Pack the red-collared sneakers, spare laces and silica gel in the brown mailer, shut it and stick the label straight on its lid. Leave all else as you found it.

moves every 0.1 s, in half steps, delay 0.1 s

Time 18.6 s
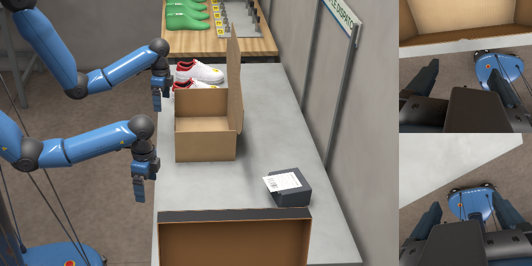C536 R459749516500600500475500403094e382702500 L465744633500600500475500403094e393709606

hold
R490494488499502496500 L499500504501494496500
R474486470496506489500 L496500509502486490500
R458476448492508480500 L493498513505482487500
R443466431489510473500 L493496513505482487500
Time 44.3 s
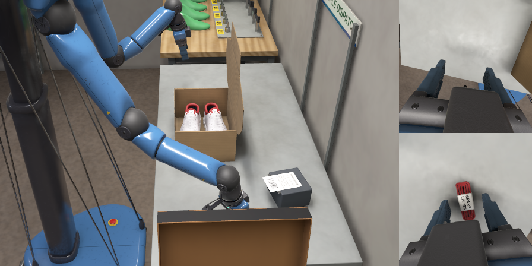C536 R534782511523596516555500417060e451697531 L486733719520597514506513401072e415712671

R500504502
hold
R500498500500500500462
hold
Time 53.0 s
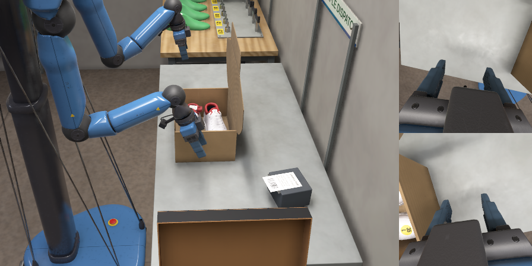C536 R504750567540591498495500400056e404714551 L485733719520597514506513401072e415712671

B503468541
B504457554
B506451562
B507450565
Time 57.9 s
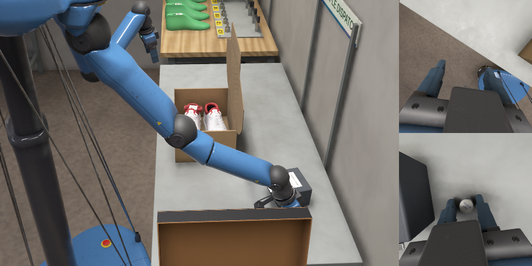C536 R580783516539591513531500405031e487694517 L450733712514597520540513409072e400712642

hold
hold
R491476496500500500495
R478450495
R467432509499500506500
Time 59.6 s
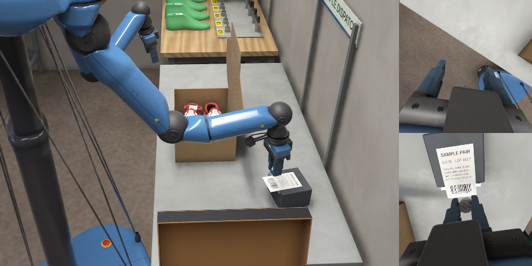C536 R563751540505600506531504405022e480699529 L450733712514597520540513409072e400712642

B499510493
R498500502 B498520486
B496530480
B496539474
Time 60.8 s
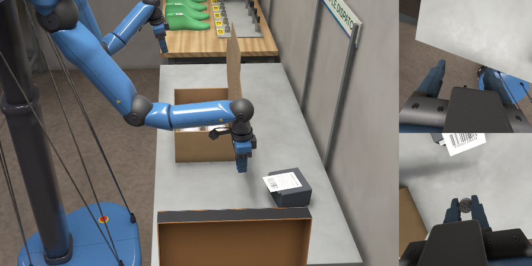C536 R534751545506600504510504401022e452699552 L462733737518597516519513403072e398712679

B497521485
B498511492
hold
hold
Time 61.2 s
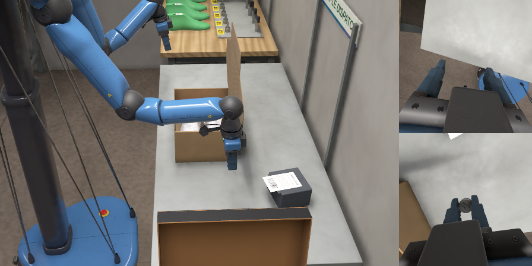C536 R528750547506600504505504400022e446699558 L465733742519597515514513402072e398712688

hold
hold
hold
hold
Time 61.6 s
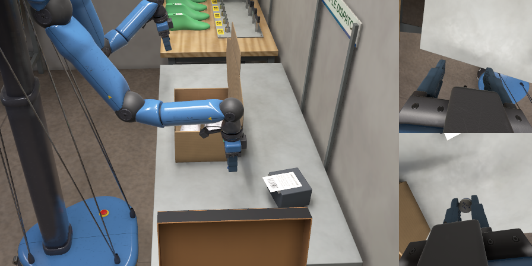C536 R528751545506600504505504400022e446699558 L465733741518597516514513402072e399712687

R483490521 B500500500
R467482540
R455474560
R450470579
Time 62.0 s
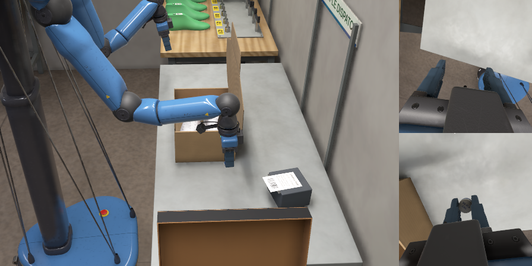C536 R524749550506600504505504400022e442701560 L465733741518597515514513402072e399712687

R455470597500500500500
R465474605500500498500
R479480610
R488486612502500498500
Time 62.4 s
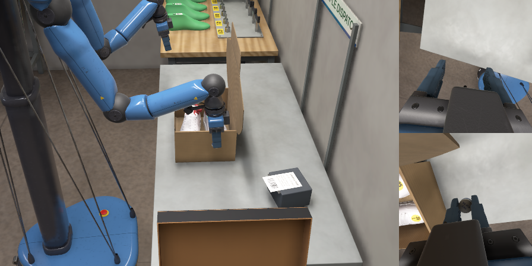C536 R515742570508600504505503400022e434706567 L465733741519597515514513402072e399712687

R488490612
R484494611
R477498606
R473504597500500502500
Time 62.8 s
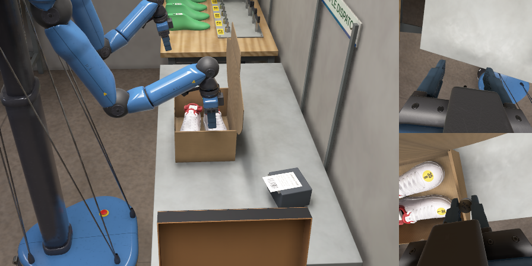C536 R512740595508600504504504400022e433706575 L465733741518597516514513402072e399712687

R477506577499500504500
R484504554
R490502527
hold
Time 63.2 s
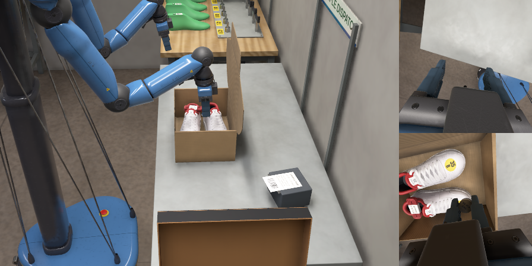C536 R507741612507600503504503400022e432705581 L465733741519597515514513402072e399712687

R500500498
hold
hold
hold
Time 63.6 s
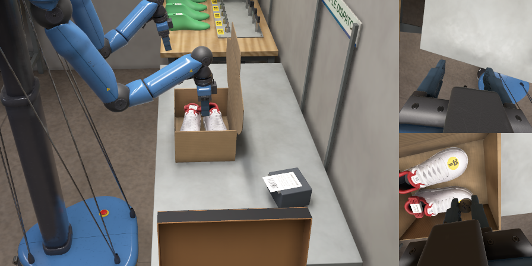C536 R507741613507600504504504400022e432705582 L465733741519597515514513402072e399712687

B500501500
B499503499
B499503498
hold
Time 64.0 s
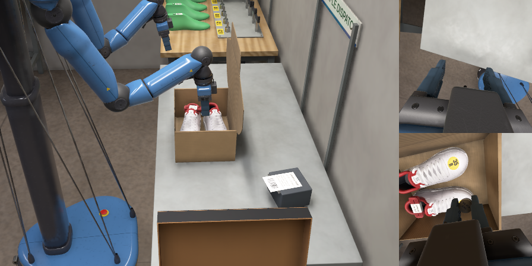C536 R507741613507600504504503400022e432705582 L465733742518597515514513402072e398712688

hold
hold
hold
R501532496498500508500
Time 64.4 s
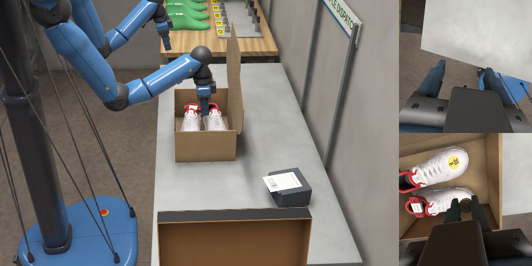C536 R506741614507600504504503400022e431705582 L465733742519597515514513402072e398712688

R501566494495500515500
R501584494495500513500
R501590496496500509500
R500592498
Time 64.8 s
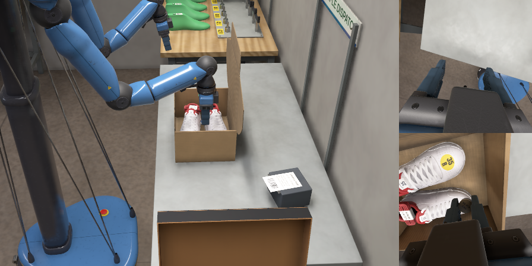C536 R506751612499600501504501400022e434704583 L465733742519597515514513402072e398712688

R500590498
R498578500
R498562500
R500548500
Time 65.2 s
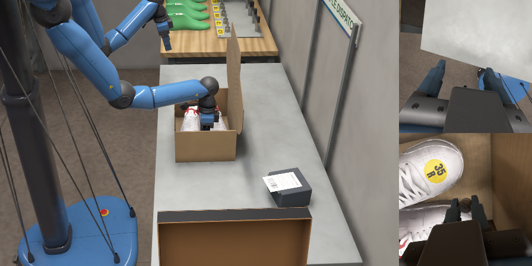C536 R506773612496600500504500400022e435704583 L465733742519597515514513402072e398712688

R502536500500500498510
R500520500500500500507
hold
hold
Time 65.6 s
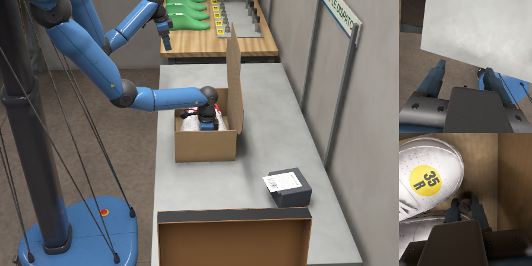C536 R507781612496600500504500400022e437703584 L465733742519597515514513402072e398712688

hold
hold
hold
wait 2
R500468500500500498500 L527492487494516491460
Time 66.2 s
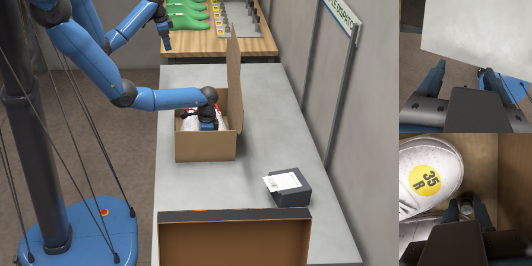C536 R506781612496600500504500400029e437703584 L465733742519597515514513402072e398712688

R500434500 L557482473488532481460
R502406500500500498500 L577476463485542474460
R502386500501498496500 L587474457482548472460
R504378493503496495500 L591476456480552469460
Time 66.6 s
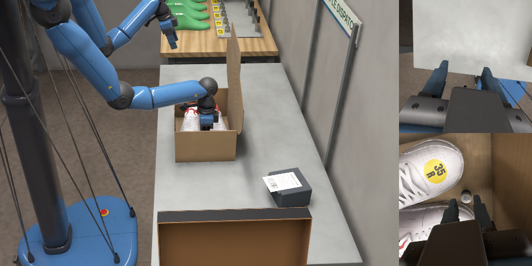C536 R507769612498600500504500400029e434704583 L476730737532595503494505400055e402710691

R506384481506492493470 L592480454478554467460
R514410456510482484500 L590484454478554467500
R521436429514470474500 L590488454478552467500
R526454409519462467500 L588492453478552467500
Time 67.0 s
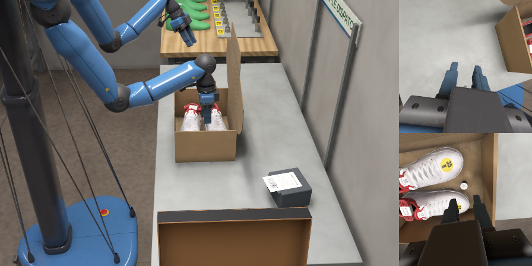C536 R508745607506600505512504401029e431706580 L496726727548583472455496411022e410707697

R527464402522458464500 L581496454480550469500
R525470401521458461500 L568498461485542474500
R525470403521458459500 L551500472488532479500
R522470405523458460500 L526500485492518488500
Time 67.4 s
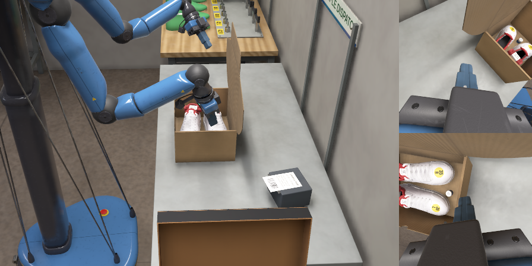C536 R513737589524594523539512409000e423710569 L512725718550568446428497431000e422699704

R524468405523458460500
R526468405523460460500
R527468410521462461500
R524472425517468467500
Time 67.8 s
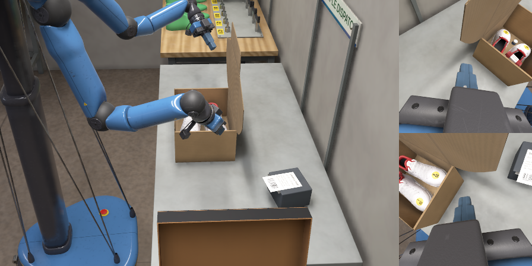C536 R520729566541575552572509431000e423709559 L517725716548561437420500440000e425697706

R520478447513476476500 L502500500
R512490474507488487500
R504496493501496496500
hold
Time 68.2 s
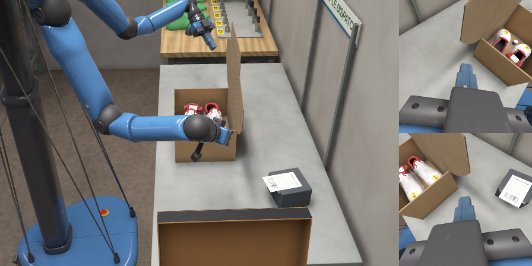C536 R524725553543561567584501446000e429706550 L517725715548562437420500439000e425697706

hold
hold
hold
R531502500 L529502500
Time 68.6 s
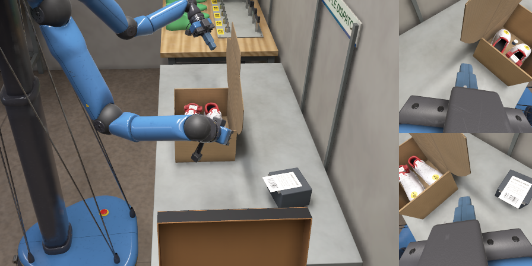C536 R524725553542561567584500446000e430706550 L517725716548562437420500439000e425697706

R561504503 L561502503
R581504505 L583504505
R591506505 L593506504
R575504520 L577504486
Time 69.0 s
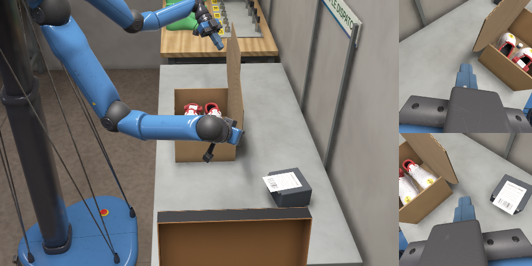C536 R535725554542561567584500446000e438701548 L528725716547561437420500440000e434689709

R549502539 L551502462
R513498554 L518500446
R483496560 L489498438
R455496548 L458498450
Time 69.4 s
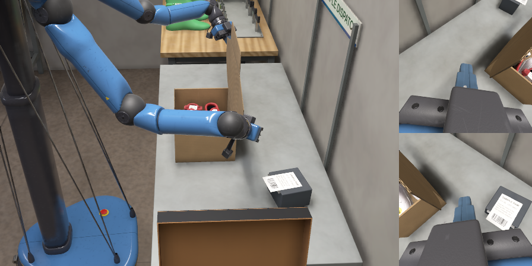C536 R547726562542562567584501446000e446696549 L541726709547562437420500440000e443682708

R433496525 L434496472
R423496516 L425494478
R422492520 L424490472
R429482534 L431484459
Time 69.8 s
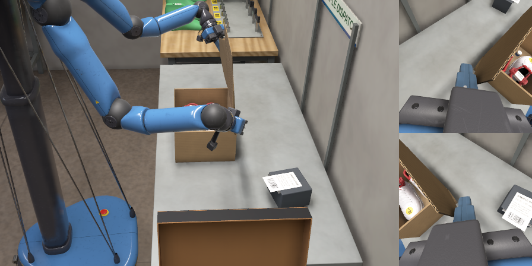C536 R534726569543562566584500446000e434704555 L528725701548562438421500439000e430696700

R437474546 L441474449
R449466555 L453466441
R458462561 L466462438
R472460564 L479460436
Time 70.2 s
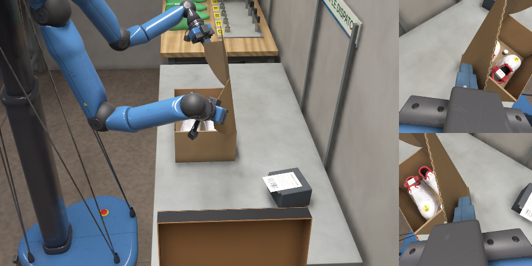C536 R520720578543562566584500446000e422710560 L515720690548562438421500439000e418705693

R485458562 L489458436
R494462556 L498462442
R498470549 L502472451
R485490532 L489490467
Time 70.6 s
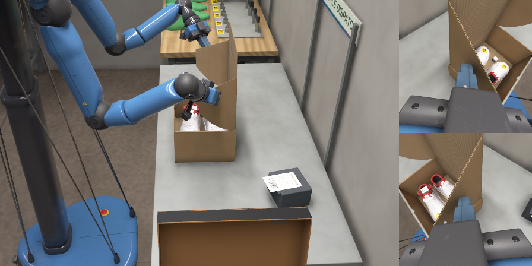C536 R516712591542562566584500446000e420711564 L513712677548562438421500439000e416707687

R465512513 L466510485
R449528501 L448528495
R441538498 L439538497
R441546498 L441546498
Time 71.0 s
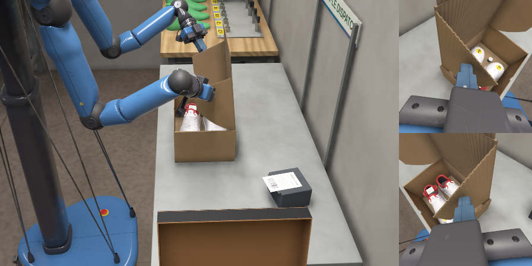C536 R510714596542562566584500446000e413712565 L507713672548562437421500439000e409709684

R445552499 L447552497
R451558498 L453558498
R460560498 L457560499
R464564498 L463564500
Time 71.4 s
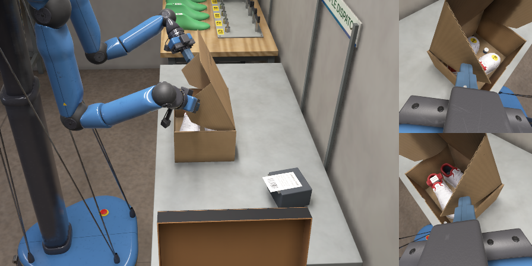C536 R497725595543561567584500446000e398714567 L495725672548561437420500439000e396713680

R468566497 L467566499
R474564497 L473562500
R480556498 L481556502
R490536481498500500500 L488536516
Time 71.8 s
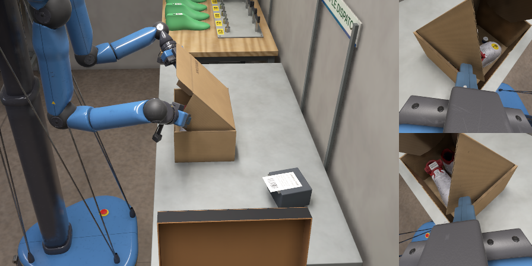C536 R490739594542561567584500446000e388714569 L487739672548561437421500439000e387714677

R499512459 L496510536
R507486457490500492500 L503482544500494500500
R511468466477502481500 L508456539500488500500
R514448472466504468500 L510428531500480498500
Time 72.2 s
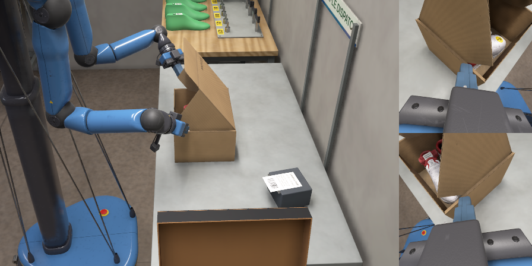C536 R490742588544562565584496446000e387714570 L486742678549561438422500438000e387714677

R516428471454504455540 L512404529498472498500
R520414472447506450540 L511394523497464497500
R528408475443506449540 L511394517497460495500
R532404482444506447540 L507410508497464495500
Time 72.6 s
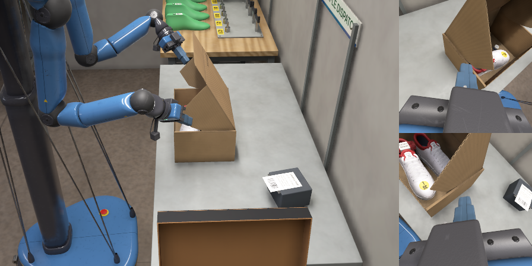C536 R494728581565563542575454452000e380713570 L489723685562560449436500423000e387714678

R537400489446506448540 L505434503497474497500
R537400491445506449540 L503462503498484498500
R534402493447504450533
R527418498458504458500
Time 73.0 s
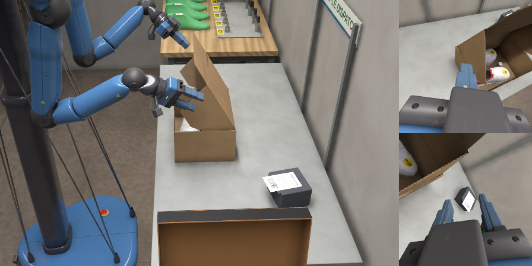C536 R501706578588544515547414478056e376712567 L490707686572557462453500412000e386714677

R519440498469504471500 L500500500
R511466498481502482500
R504486499
hold
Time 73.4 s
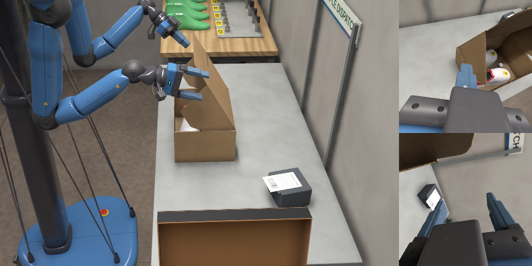C536 R506692578597525504525403501075e377712565 L490707686573557462454500411000e386714677

hold
R504498528501500504500
R508496559501500506500
R505496583
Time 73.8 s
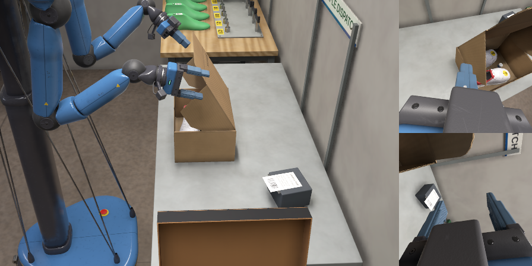C536 R506692580597525504525403501075e379713565 L490707686573557462454500411000e386714677

R500498594500500502500
R496498597
R496500597
R495500599
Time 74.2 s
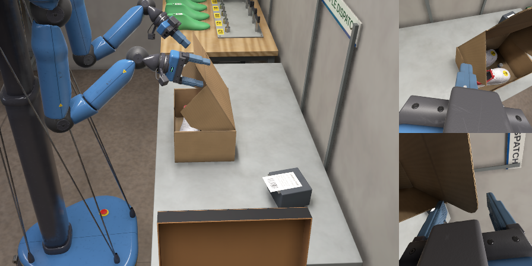C536 R506691600596527504527404501075e388714564 L490707686573557462454500411000e386714677

R496498595
R497498579
R497500561
R497500532
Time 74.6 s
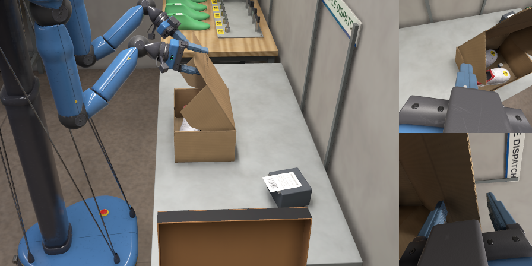C536 R506691618596527504527404501075e398714570 L490707686573557462454500411000e386714677

hold
hold
R500500498500500500460
R500500500500500500460
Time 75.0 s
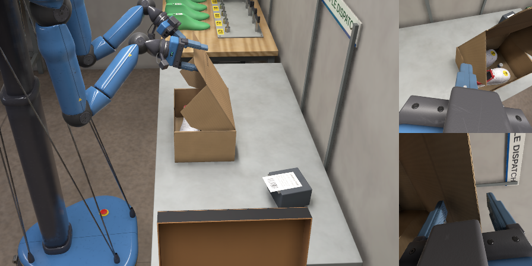C536 R505691624596527504527404501075e400714572 L490707686573557462454500411000e386714677

R500500502500500500460
hold
R500500500500500500460
R500498498500500500460
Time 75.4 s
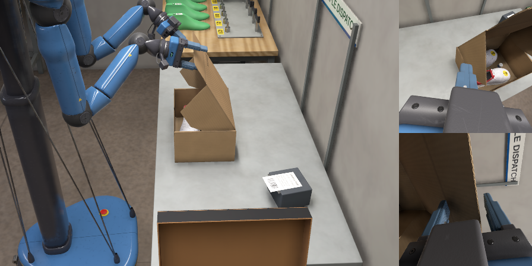C536 R505691624596527504527404501058e400714572 L490707686573557462454500411000e386714677

R500500498500500500490
R500500498500500500490
R500498498500500500490
R500498500500500500490
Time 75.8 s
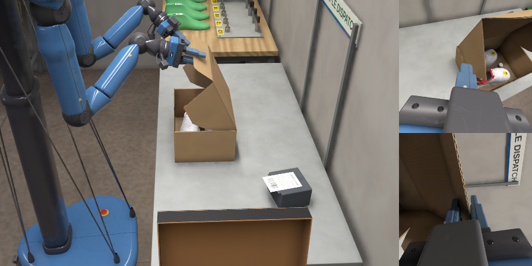C536 R505691624596527504527404501026e400714572 L490707686573557462454500411000e386714677

R500500500500500498480
hold
R500496500500500498492
hold
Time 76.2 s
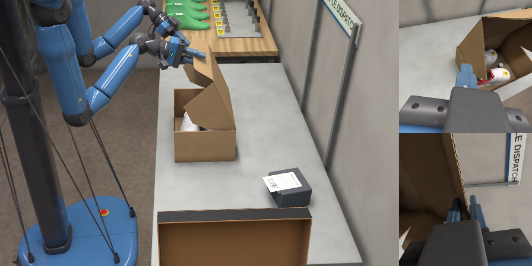C536 R505692624596528504528404501018e400714572 L490707686573557462454500411000e386714677

hold
hold
hold
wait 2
R498500500500500500500
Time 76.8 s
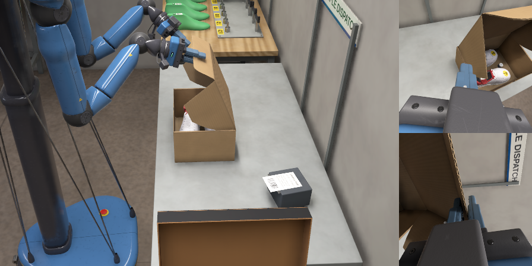C536 R505691624596528504528404501014e400714572 L490707686573557462454500411000e386714677

hold
hold
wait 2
R484514499501500484500
R472532498502500470500
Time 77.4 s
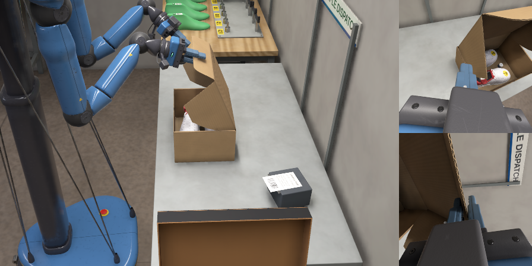C536 R505692624596529504529404501013e400714572 L490707686573557462454500411000e386714677

R472534498502500464500
R482526498501502459500
R494520499501502455500
R502516498502500453500
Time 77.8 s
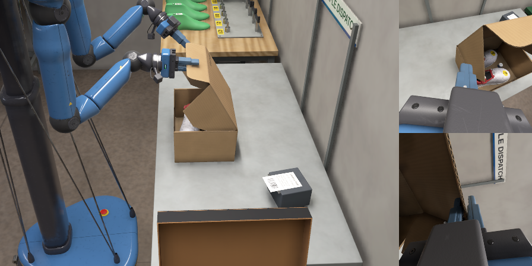C536 R500698624600504503504400500012e391714563 L489707686573557462454500411000e386714677

R506514499500500451500 L508494493501488504500
R508514500501500449503 L509484486502472511500
R506514499503500449500 L509476477504458517500
R504514499503500447500 L512470472506448520500
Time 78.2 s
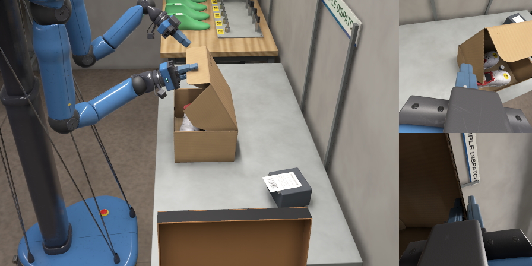C536 R500701624594467503467405499012e391714563 L491706685574560470463499407000e386714676

R504512499502498451500 L513468460505448515500
R506510499500498461500 L512474445502456509500
R506506499501500476500 L509484420500470500500
L505492393500488490500
